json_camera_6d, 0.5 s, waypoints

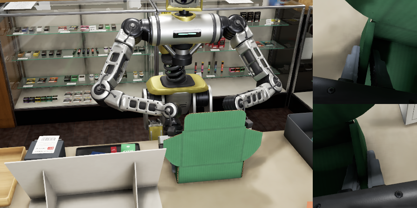R 71 231 1239, 8 99 -9, -99 7 -11, 9. L 291 207 1258, 5 100 -8, -99 3 -12, 17. Base. Camera 818, 0 -88 -47
{"right": {"position": [0.071, 0.231, 1.239], "rotation": [0.102, -0.097, -0.990, -0.992, 0.065, -0.108], "gripper": 0.009}, "left": {"position": [0.291, 0.207, 1.258], "rotation": [0.116, -0.089, -0.989, -0.992, 0.035, -0.120], "gripper": 0.017}, "base": [0.000, 0.000, 0.000]}

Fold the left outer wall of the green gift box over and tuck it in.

{"right": {"position": [0.070, 0.234, 1.240], "rotation": [0.106, -0.094, -0.990, -0.992, 0.057, -0.112], "gripper": 0.000}, "left": {"position": [0.292, 0.203, 1.255], "rotation": [0.105, -0.087, -0.991, -0.993, 0.053, -0.110], "gripper": 0.010}, "base": [0.000, 0.000, 0.000]}
